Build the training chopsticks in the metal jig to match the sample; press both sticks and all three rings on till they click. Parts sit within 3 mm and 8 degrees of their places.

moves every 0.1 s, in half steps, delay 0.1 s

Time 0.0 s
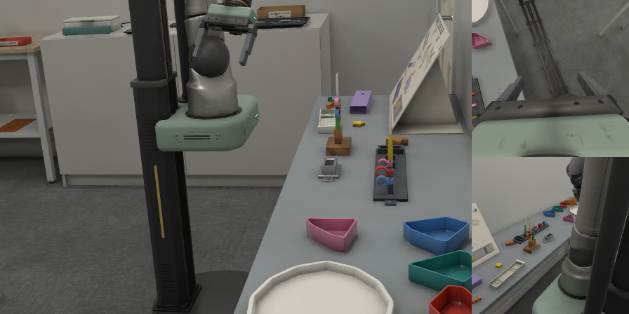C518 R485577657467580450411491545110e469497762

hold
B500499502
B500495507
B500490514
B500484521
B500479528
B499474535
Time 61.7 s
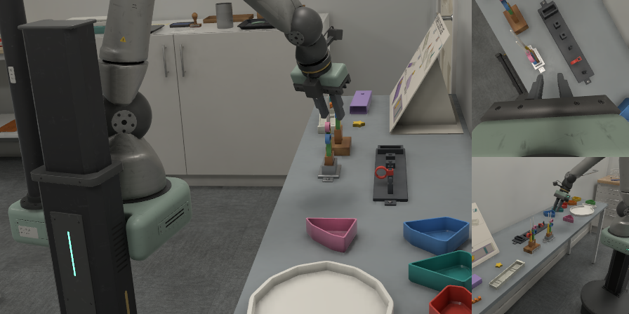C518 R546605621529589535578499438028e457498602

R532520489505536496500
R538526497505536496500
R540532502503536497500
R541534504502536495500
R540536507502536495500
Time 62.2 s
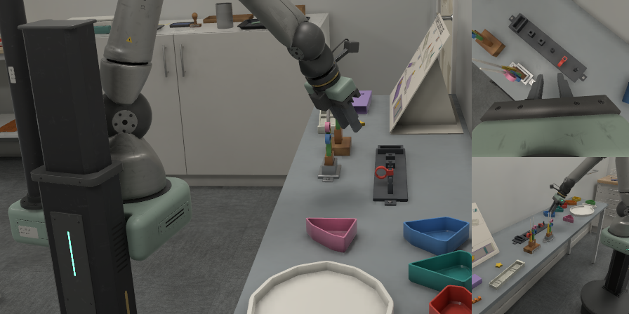C518 R556612619543586526553500415028e463500604

R536536504502538495500
R535534505502536495500
R531532502502536495500
R532530497499536494500
R529530496499536494500
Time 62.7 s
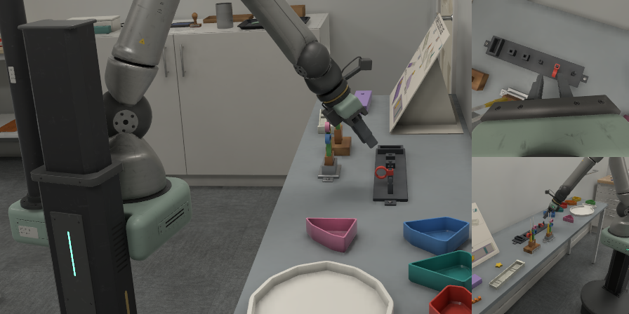C518 R566622620554584511520500402028e474504608

R525530494500536496500
R527528491499536494500
R525528494499534494500
R521524493500526496500
R514516496500518496500
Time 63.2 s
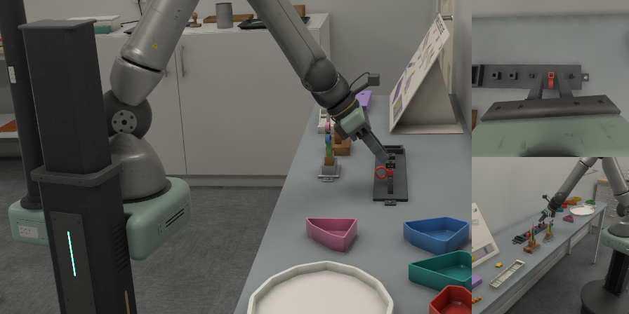C518 R572629618558581493489500401028e485509610

R506508498501510497500
R504502498499504498500
hold
hold
hold
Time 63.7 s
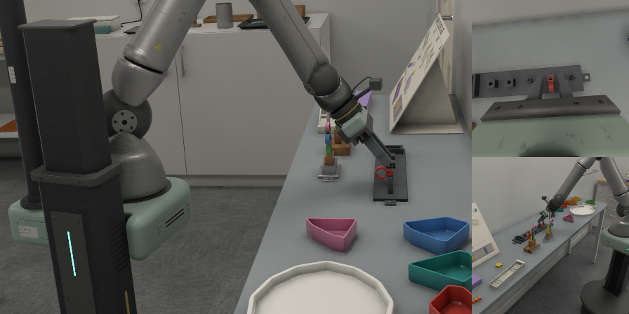C518 R575631618559580488480500402028e488512611

R503508501
R504516500
R508526499
R510530498
R508528499
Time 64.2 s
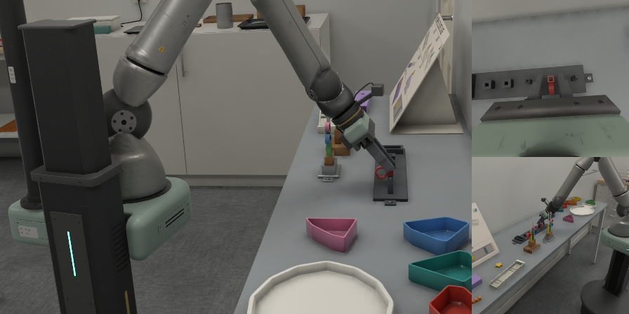C518 R576636617559580488481500402028e491513611

R506518499
R502510499
hold
hold
R500500500
R500500500500500500472
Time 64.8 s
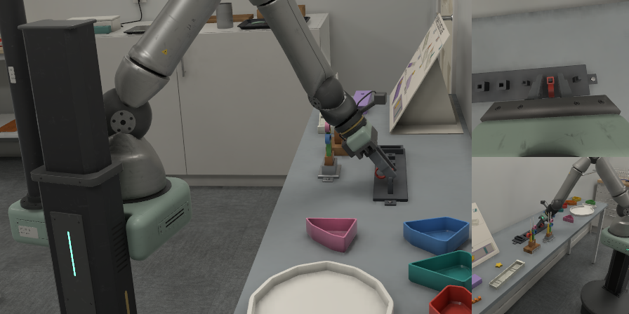C518 R577639617559580488480500402028e495516610

hold
hold
hold
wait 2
R500486500
R500472500
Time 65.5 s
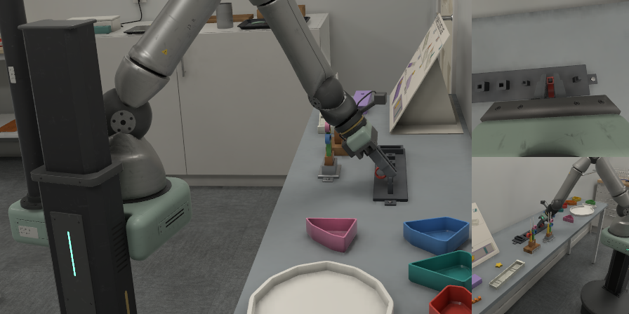C518 R577639617559580488480500402013e495516610

R499460498500504500500
R498456496499512498500
R497450497499522494500
R492450497497532493500
R489454500498538494500
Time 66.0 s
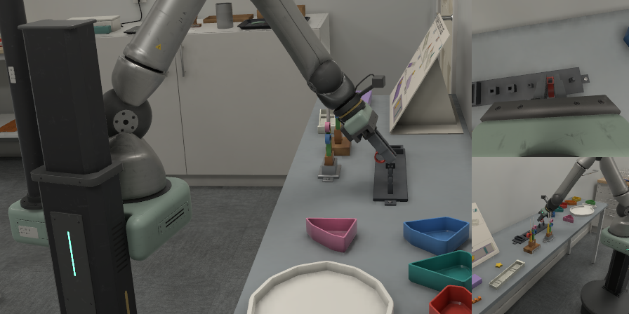C518 R576628617560578483472500404013e487511613

R487458505499538498500
R487464510500538500500
R485466515500538500500
R483468522501540502500
R481470528503540503500
